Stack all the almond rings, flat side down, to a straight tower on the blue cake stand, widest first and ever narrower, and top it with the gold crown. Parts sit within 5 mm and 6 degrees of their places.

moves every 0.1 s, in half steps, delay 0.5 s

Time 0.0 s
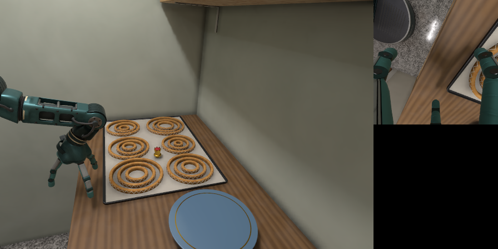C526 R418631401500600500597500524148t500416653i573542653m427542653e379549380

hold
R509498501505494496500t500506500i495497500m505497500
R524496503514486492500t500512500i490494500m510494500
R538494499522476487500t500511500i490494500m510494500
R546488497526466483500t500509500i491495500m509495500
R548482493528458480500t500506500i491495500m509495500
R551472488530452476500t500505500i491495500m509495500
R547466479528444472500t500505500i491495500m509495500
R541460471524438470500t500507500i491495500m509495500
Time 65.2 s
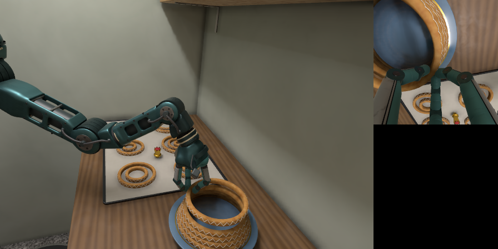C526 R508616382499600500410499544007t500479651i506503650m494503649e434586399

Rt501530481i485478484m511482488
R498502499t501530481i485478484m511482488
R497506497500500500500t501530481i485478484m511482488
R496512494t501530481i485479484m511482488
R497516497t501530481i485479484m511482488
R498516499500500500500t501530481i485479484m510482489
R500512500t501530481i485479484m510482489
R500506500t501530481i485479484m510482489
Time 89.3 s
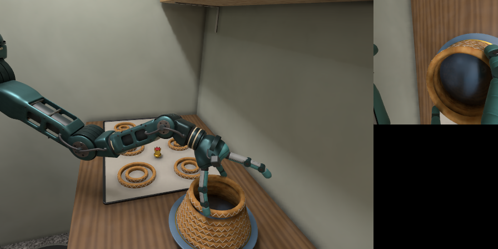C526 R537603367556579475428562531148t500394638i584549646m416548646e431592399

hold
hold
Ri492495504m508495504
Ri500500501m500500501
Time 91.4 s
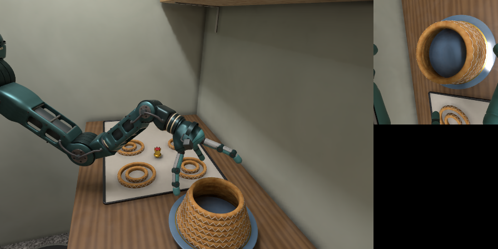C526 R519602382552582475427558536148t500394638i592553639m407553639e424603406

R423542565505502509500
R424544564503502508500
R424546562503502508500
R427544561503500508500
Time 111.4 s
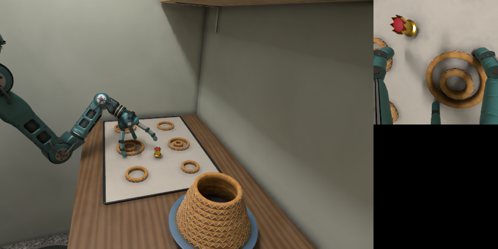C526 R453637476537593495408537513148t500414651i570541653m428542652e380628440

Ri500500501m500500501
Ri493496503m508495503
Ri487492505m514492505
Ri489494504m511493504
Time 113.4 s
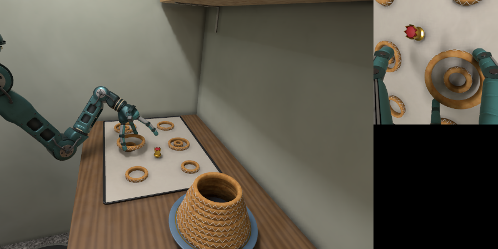C526 R455625473537593495408537514148t500411650i571541653m431540653e387624443

R565462417498508499500
R565462417500508500500
R565462417500510500500
R565462417500510500500
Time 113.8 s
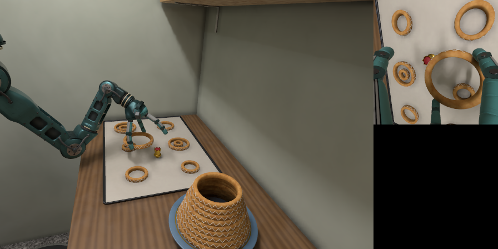C526 R468616456536593493409537520148t500411650i571541653m431540653e399620439

R565462417501508498500
R566464415501508498500
R566466415499508497500
R566468415498508499500
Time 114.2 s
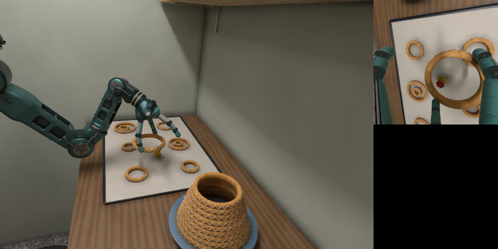C526 R482608438535593490410537525148t500411650i571541653m431540653e411614433

R568468416498506499500
R568470416501506498500
R566474415501506498500
R567478413501506498500
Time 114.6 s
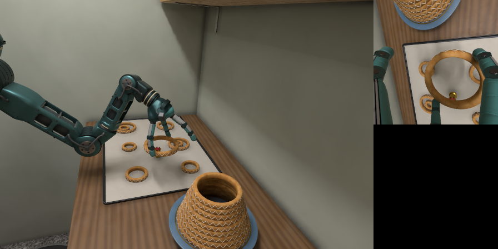C526 R496601420535593488412537531148t500411650i571541653m431540653e422605424

R569484412
R569490412
R568496414498502499500
R565500417
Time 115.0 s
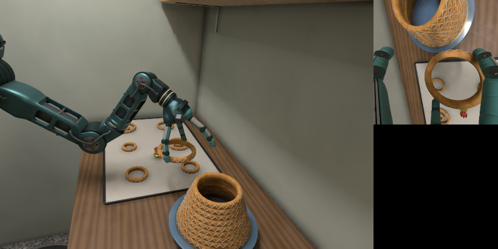C526 R508596405534593486414537534148t500411650i571541653m431540653e429597417

R558504429499500497500
R549506440
R533514462
R517518481
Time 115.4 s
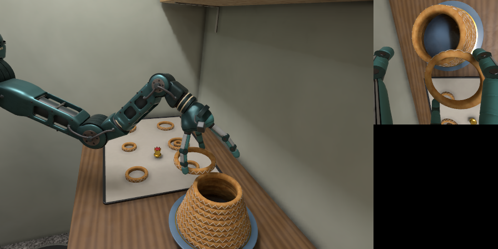C526 R522592387534593486415537537148t500411650i571541653m431540653e435585406

R507516494
hold
hold
hold
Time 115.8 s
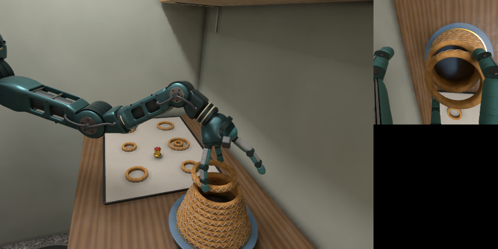C526 R535593370534593485415537537148t500411650i571541653m431540653e440568396

hold
R499506502
R497512501
R497512501
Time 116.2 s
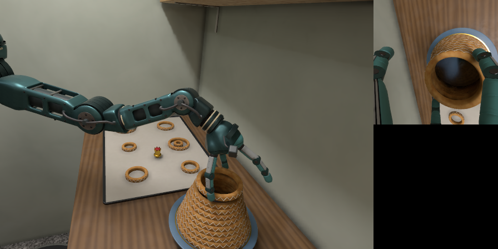C526 R537596368534593485415538537148t500411650i571541653m431540653e440568396

R497510501
hold
hold
R500498500
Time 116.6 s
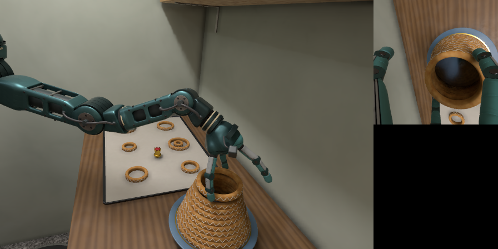C526 R536597368534593485415538537148t500411650i571541653m431540653e440568396

hold
Ri489494503m511494503
Ri496498501m504498501
Ri501500500m499500500
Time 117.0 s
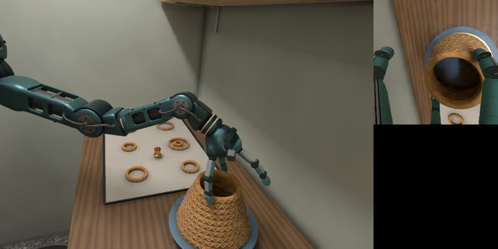C526 R536598368534593485415538537148t500411650i571541653m431540653e439570396

Rt500498499m499501500
Rt500497499i501501500m499501501
Rt500497498i502501499m498501500
R500498500t500496498i503502498m497502499
R499482502t500499499i503502498m496502497
R495464507t500501500m496502497
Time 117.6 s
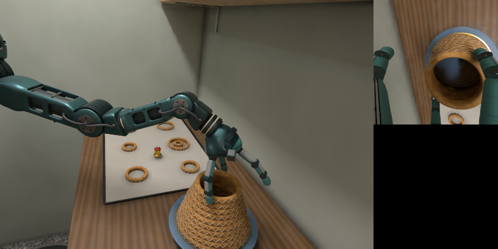C526 R536598368534593485415538537148t500411650i572542653m429541653e439570396

R482458527500498500500t500503501i502501499m497502498
R468470552500496500500t500503501
R451492575500494500500t500502501
R443506589502492501500
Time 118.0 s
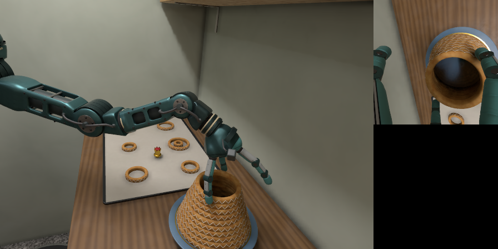C526 R536597368534593485415538537148t500407648i575543651m426542652e439569396

R439516596501492503500
R439516596499492502500
R438518598499492502500
R438516598501492503500
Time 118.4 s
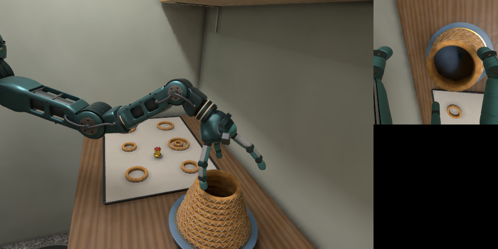C526 R530591377535592486414538535148t500410649i576544650m424544650e438577400

R439516596501492503500
R439516596499492502500
R439518596499492502500
R439518596502492501500
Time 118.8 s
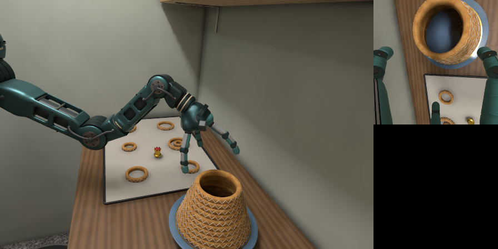C526 R519593395536592487413538530148t500411650i576544650m423544650e434588408

R439518596502490501500
R439518596499490502500
R441518595499490502500
R441520595501490503500
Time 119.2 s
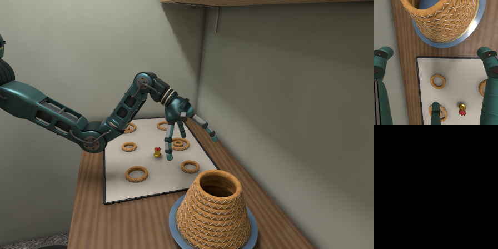C526 R506596414537592489411538525148t500411650i576544650m423544650e428599419

R439522594502490501500
R439522594500488500500
R439522594500488500500
R439522594499488502500
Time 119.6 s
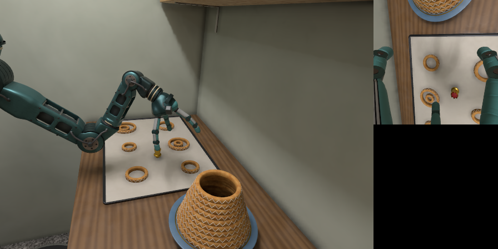C526 R492601437537593492409538519148t500411650i576544650m423544650e418607432

R440526592499488502500
R442524593502488501500
R442526593502486501500
R442526593500486500500
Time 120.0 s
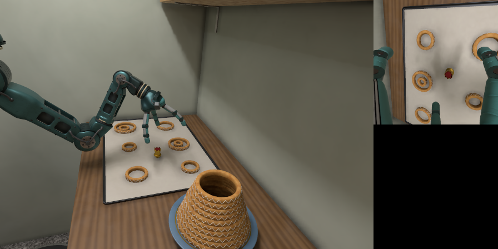C526 R481604454538592495408538512148t500411650i576544650m423544650e411611440

R440528592500486500500
R440528592500486500500
R440528592500486500500
R443528591501486503500
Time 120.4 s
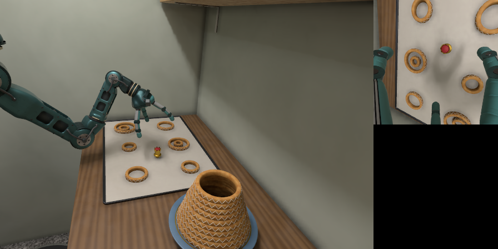C526 R467610476538593499407538503148t500411650i576544650m423544650e399615450

R443528591502486501500
R442528593502486501500
R441528590500486500500
R442526586500486500500
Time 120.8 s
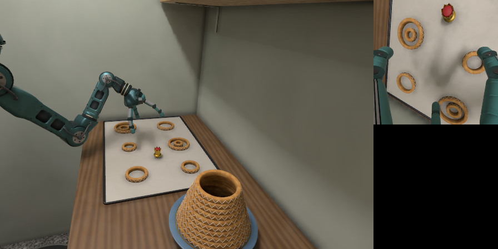C526 R455616495538592502408538494148t500411650i576544650m423544650e389617456

R451526577500486500500
R461526562502490501500
R475524539502494501500
R486524522502496501500
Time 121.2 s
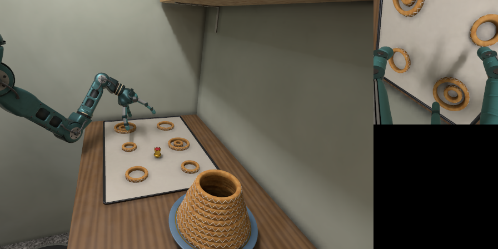C526 R443622514537593506409538485148t500411650i576544650m423544650e382616462

R494516508
hold
hold
R500510500t500504502i497498501m502499501
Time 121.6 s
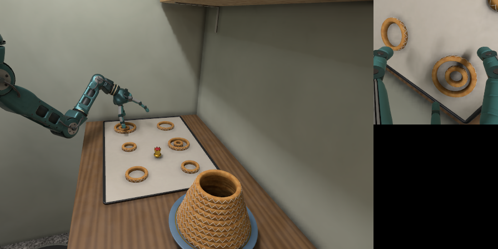C526 R434627527537593509410538478148t500411650i576544650m423544650e377614466

R500522500t500506503i495497502m504498502
R500530500i496498502
R501530498t500503501
R501526498i495497502m503498501
R503518499t500509503i485491505m513493505
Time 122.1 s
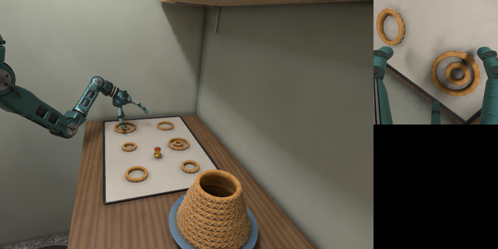C526 R433630529536593510410538478148t500411650i576544650m423544650e377615465

R500510500t500500501i498499501m503498502
Rt500499499i504502498m498501499
Rt500496498i508505497m495503498
Ri505503498
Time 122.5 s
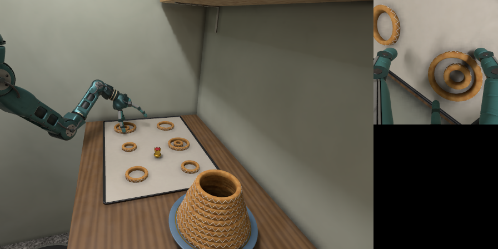C526 R433635529536593509410537477148t500416652i572542652m427542652e376616463

Ri498499499m502499499
Ri485492504m513493504
Ri485491504m515492504
Ri485491503m515491503
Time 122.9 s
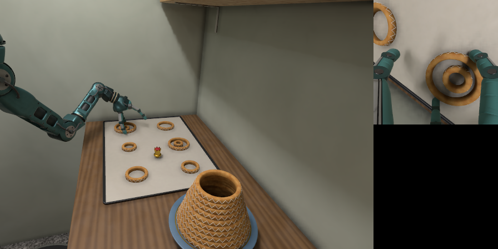C526 R433637528536593509410537478145t500418653i569540654m430540653e376617463

Ri484491503m516491503
hold
hold
hold
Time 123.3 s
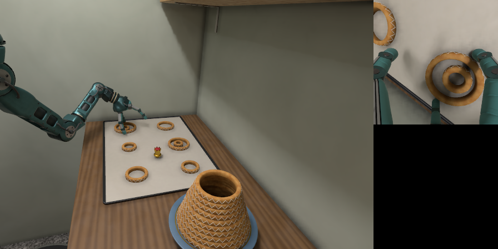C526 R433637529536593509410537478140t500417652i565538654m434538654e376617462

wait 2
R502480501
R503458497
R510436487500502500500
R516428472500504500500
R534438445500508500500
R550456421500512500500
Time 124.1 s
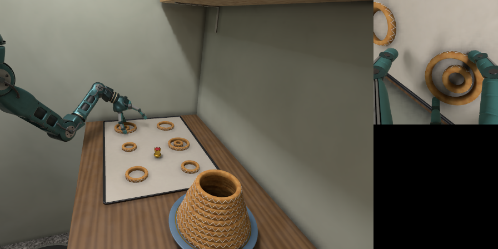C526 R433637528536593509410537478138t500417652i564537654m435538654e376617463

R561466406500514500500
R561468404498516499500
R559468405498516499500
R559468405498514499500
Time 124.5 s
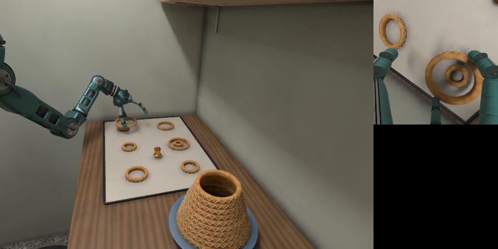C526 R436624525536593509410538479138t500417652i564537654m435538654e379614465

R559468405499514502500
R561468406499514502500
R560468408500514500500
R560468408498516499500
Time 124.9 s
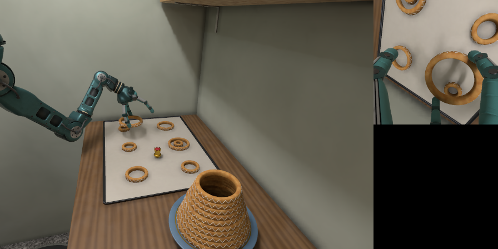C526 R447618508537593506408538487138t500417652i564537654m435538654e385616460

R558466407498516499500
R559466405500514500500
R559468405500514500500
R561470406501514498500
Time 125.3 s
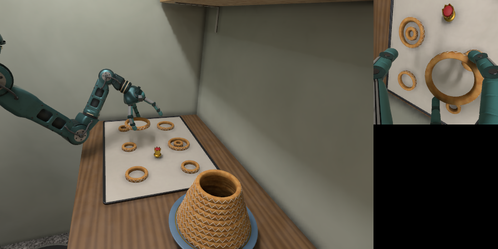C526 R461610486537593501407537498138t500417652i564537654m435538654e396615453

R561470406498514499500
R561470406498514499500
R561470406500514500500
R559474405501514498500
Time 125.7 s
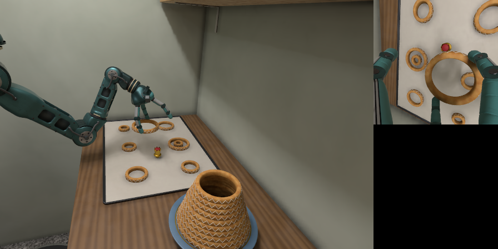C526 R473604466537593497407537507138t500417652i564537654m435538654e407611447

R560474404501514498500
R559476405498512499500
R561476404498512499500
R559478405500512500500
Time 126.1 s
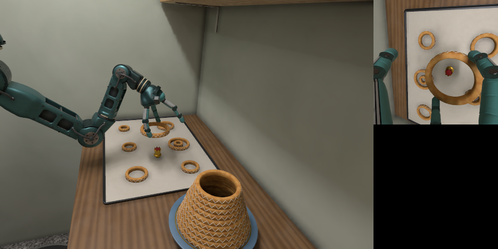C526 R485598447536593493409537517138t500417652i564537654m435538654e418606438

R559480405501512498500
R560482404501510498500
R562486402500510500500
R561488404498510499500
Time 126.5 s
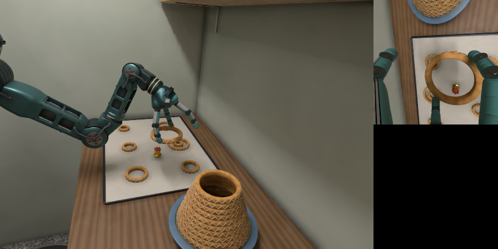C526 R497593429536593490410537524138t500417652i564537654m435538654e424601430

R561494404499508497500
R561498404499506497500
R560500404501506498500
R558500407501506498500
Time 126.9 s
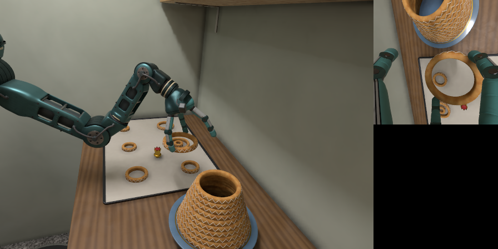C526 R509589409535593488413537532138t500417652i564537654m435538654e432593418

R551504419499506497500
R545506434499504497500
R531512457
R516516476498502499500
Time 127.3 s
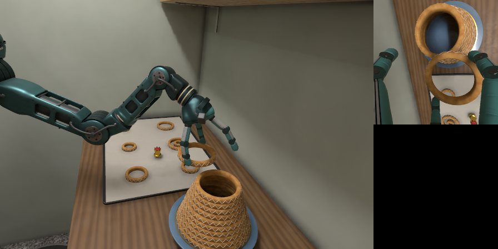C526 R522588389534593485415537537138t500417652i564537654m435538654e437583407

R506514492
R503504499
hold
hold
